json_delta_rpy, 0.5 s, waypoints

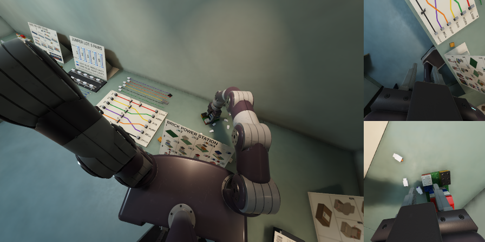R 550 -87 101, -5 10 -99, 85 53 1, 46. L 193 425 400, 0 0 -100, 50 -87 0, 38. Base. Head 12 60. Camera 8 16 927, 49 10 -87, 21 -98 0

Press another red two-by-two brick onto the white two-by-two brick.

{"right": {"position": {"x": -40.9, "y": -168.1, "z": -1.5}, "rotation": {"roll": -3.9, "pitch": -1.8, "yaw": -4.5}}, "left": {"position": {"x": -0.1, "y": -0.9, "z": 0.3}, "rotation": {"roll": 0.1, "pitch": 0.0, "yaw": 0.0}}, "base": {"forward": -0.1, "left": 0.0, "turn_left": 0.0}}
